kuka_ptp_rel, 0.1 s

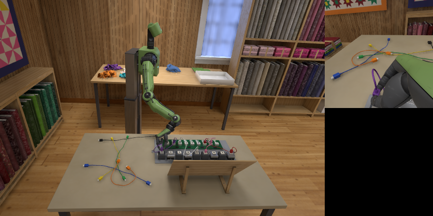R joints 13 50 53 -90 157, 309 -733 932, 15 -60 -79, -97 -24 -1, 2, tips 16 35 124, 16 59 125, 7 45 63, -10 43 56. Torso joints 813. Base. Camera 438 -1764 1801, -12 87 -47, 98 17 6

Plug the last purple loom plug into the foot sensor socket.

PTP_REL {A1 0.52, A2 -0.17, A3 -0.79, A4 0.37, A5 -0.43}
GRIP(0.2)
SET_thumb({thumb_x -0.2, thumb_y 3.4, thumb_z -1.4})
SET_index({index_x 1.0, index_y -3.0, index_z -1.0})
